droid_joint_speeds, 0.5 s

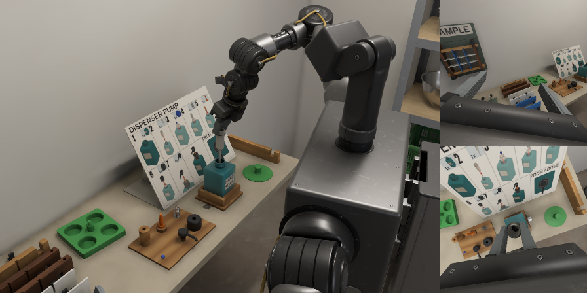R joints 129 59 -127 128 -75 -10 -4, 481 -428 1048, 37 -16 -92, -38 -93 0, 26. L joints -12 47 55 139 -59 9 -117, 423 391 1168, 83 -56 -7, -54 -76 -36, 110. Torso joints 755. Camera 14 769 1758, 31 -80 -52, -93 -37 1

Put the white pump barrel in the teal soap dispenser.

[-0.36, 0.00, -0.04, -0.06, 0.21, -0.32, -0.06, 0.80, 0.00, 0.00, 0.00, 0.00, 0.00, 0.00, 0.00, 0.00, 0.000]
